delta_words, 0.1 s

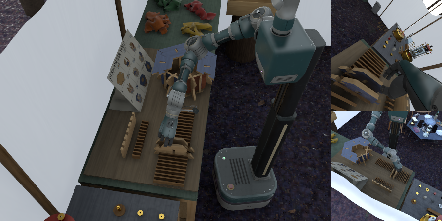R -36 1243 814, -21 98 3, -18 -1 -98, 22, tips 15 29 125, 23 65 126, 6 65 125, -10 40 66, -21 39 59. Base. Camera 2191, -3 78 63, 100 4 0

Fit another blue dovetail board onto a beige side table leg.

R left 1 down 4t500499500i500500500m500500500r500500500l500500500 B500500500
